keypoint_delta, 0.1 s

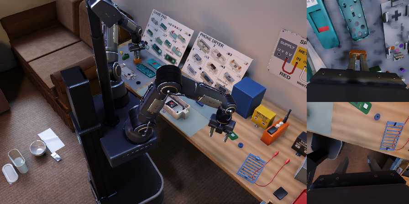R 311 1049 801, 0 100 0, 88 0 -47, 59. L -120 1185 1633, 0 100 0, -95 0 -32, 11. Base. Camera 2010, 0 71 70, 100 0 0

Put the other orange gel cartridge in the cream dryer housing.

R500500500 L501485500509500503489500496
